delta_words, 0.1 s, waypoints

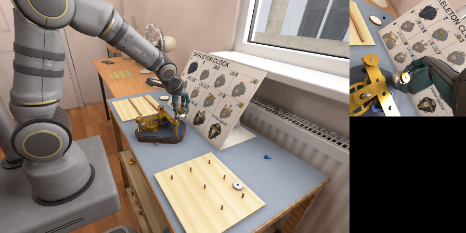R 24 338 642, 0 100 -1, 62 1 78, 29, tips 13 18 105, 20 60 105, 5 60 105. Base. Camera 428, 0 50 87, 100 -1 0

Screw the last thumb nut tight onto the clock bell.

R away 1 ccw 46 close 1t500500500i500500500m500500501 B500500500
